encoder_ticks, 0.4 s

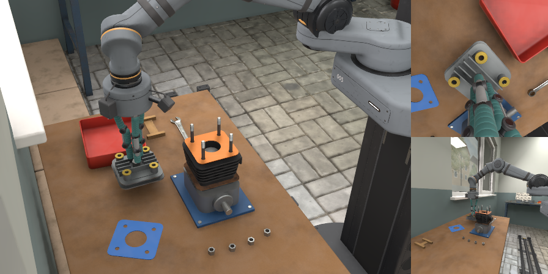R joints 36 -37 56 67 -19 67 -17, 656 -81 91, -1 0 -100, 0 -100 0, 10. Torso joints 777. Base. Camera 863 844 852, -30 -74 -61, -92 38 0
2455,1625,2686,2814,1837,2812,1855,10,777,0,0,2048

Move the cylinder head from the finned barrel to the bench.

2461,1617,2731,2822,1858,2744,1879,0,778,0,0,2048
